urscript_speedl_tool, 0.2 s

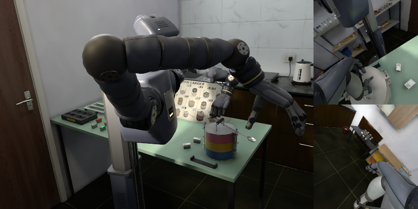R 286 300 616, 0 100 0, 96 0 -28, 96, tips 15 -12 123, 21 106 124, 4 106 125, -13 107 122, -28 104 102. L 279 551 1285, -13 99 11, 63 0 78, 9, tips 17 -30 107, 18 -64 108, 7 -44 74, -10 -40 66, -21 -39 59. Base. Camera 764, -2 33 94, 100 7 0

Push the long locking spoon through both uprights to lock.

speedl(in_tool([0.000, 0.000, 0.000, 0.00, 0.00, 0.00]), a=5) # right
rq_move(0) # right
set_thumb([0.000, 0.000, 0.000]) # right
set_index([0.000, 0.000, 0.000]) # right
set_middle([0.000, 0.000, 0.000]) # right
set_ring([0.000, 0.000, 0.000]) # right
set_little([0.000, 0.000, 0.000]) # right
speedl(in_tool([-0.008, 0.015, 0.055, -0.01, 0.00, 0.09]), a=5) # left
rq_move(231) # left
set_thumb([0.000, 0.000, 0.000]) # left
set_index([0.000, 0.000, 0.000]) # left
set_middle([0.000, 0.000, 0.000]) # left
set_ring([0.000, 0.000, 0.000]) # left
set_little([0.000, 0.000, 0.000]) # left
set_base([0.000, 0.000, 0.00])
